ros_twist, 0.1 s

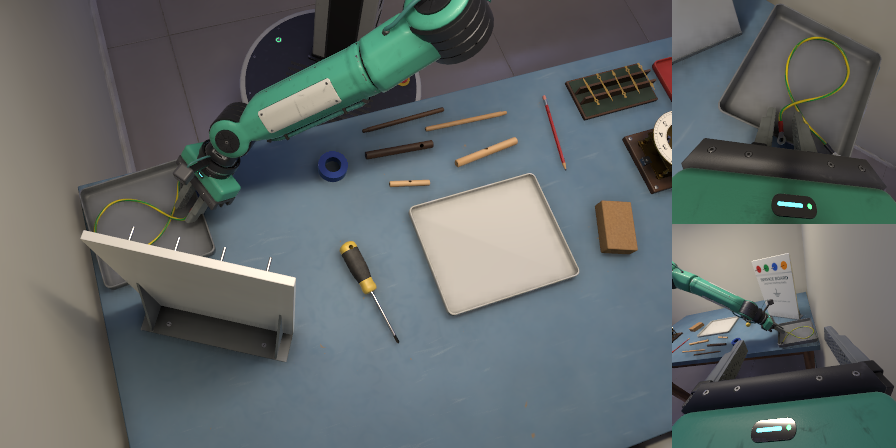R 439 -403 304, 74 65 -18, 66 -75 -4, 110. L 721 -81 34, 49 -34 -80, -56 -83 1, 24. Camera 1024 225 1039, -34 -4 -94, -31 95 7

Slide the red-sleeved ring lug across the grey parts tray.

right_twist: {linear: {x: 0.000, y: 0.000, z: 0.000}, angular: {x: 0.00, y: 0.00, z: 0.00}}
right_gripper: {position: 0.110}
left_twist: {linear: {x: -0.001, y: -0.003, z: -0.006}, angular: {x: 0.00, y: 0.00, z: 0.00}}
left_gripper: {position: 0.024}
